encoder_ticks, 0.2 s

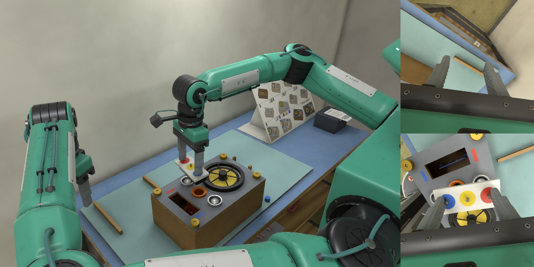R joints 109 -4 -94 79 -68 85 3, 515 176 222, -3 6 -100, 98 -20 -5, 76. L joints 110 63 -99 88 99 -99 -42, 602 464 222, 0 -1 -100, 92 40 0, 56. Torso joints 545. Base. Camera 15 618 716, 62 -59 -51, -69 -72 0
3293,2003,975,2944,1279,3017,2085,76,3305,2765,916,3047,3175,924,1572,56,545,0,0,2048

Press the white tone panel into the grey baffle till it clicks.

3278,1937,983,2908,1269,3016,2025,66,3305,2764,916,3047,3175,924,1573,56,545,0,0,2048
